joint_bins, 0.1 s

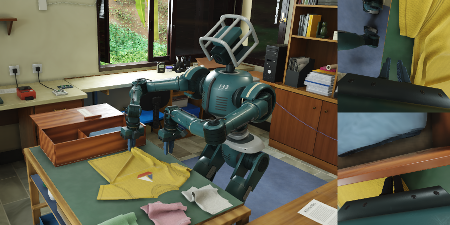R joints 79 44 -91 101 76 -88 -32, 461 -218 36, 1 -13 -99, -100 1 -1, 5. L joints 78 9 -92 105 77 -84 6, 341 -63 52, 0 -10 -99, 100 0 0, 19. Torso joints 347. Base. Camera 1235 1148 764, -56 -76 -32, -81 58 3

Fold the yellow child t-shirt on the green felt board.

128 128 128 128 128 128 128 0 129 128 124 127 128 132 128 44 129 128 128 128
